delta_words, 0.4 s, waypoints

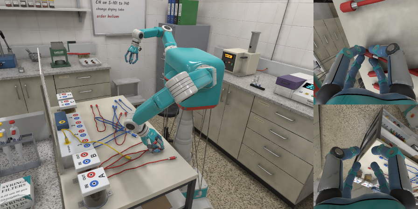R -194 404 1578, -28 96 -7, 24 -1 -97, 34, tips 0 -24 124, 24 0 123, 0 24 123, -24 0 123. L 42 632 805, 62 78 13, -41 45 -79, 15, tips 0 17 121, 10 0 124, 0 -12 123, -18 0 121. Base. Camera 649, 2 44 90, 100 -4 0

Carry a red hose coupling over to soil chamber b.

R near 1 open 1i500500500m500500500r500500500 L right 2 down 4 tipaway 0 close 15t500484491i468500475m500531477r526500484 B500500500
